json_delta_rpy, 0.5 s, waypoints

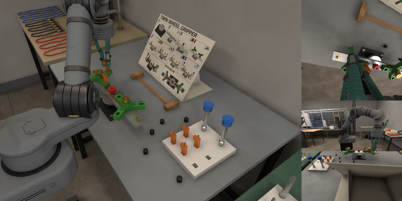R 465 387 984, 1 0 -100, 87 -50 0, 15. Base. Camera 108 -520 1523, 43 65 -63, 83 -56 0

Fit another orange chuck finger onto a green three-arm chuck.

{"arm": {"position": {"x": 0.1, "y": 0.1, "z": -11.6}, "grip": 0.05}, "base": {"forward": 0.0, "left": 0.1, "turn_left": 0.0}}
